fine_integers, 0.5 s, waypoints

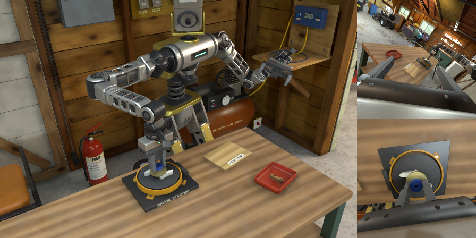R 354 -516 86, 0 0 -100, -13 -99 0, 31. L 431 108 236, 28 -96 -7, -90 -29 32, 110. Base. Camera 1015 -1079 745, -61 62 -49, 73 69 -4
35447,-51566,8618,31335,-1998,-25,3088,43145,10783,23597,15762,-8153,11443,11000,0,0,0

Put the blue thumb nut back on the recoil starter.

35447,-51569,8618,26292,-17199,-34,2549,43118,10792,23588,15760,-8153,11446,11000,1,0,0
